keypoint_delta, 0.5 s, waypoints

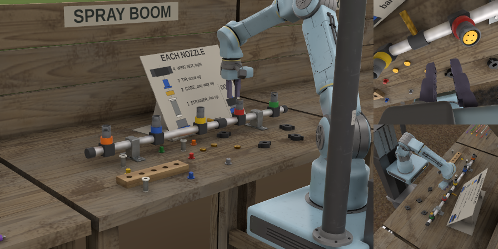R 152 411 1861, 1 100 0, 86 -1 51, 20. Base. Camera 1375, 0 27 96, 100 -1 0

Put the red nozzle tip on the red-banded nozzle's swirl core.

R409539339499500500499500500 B500500500
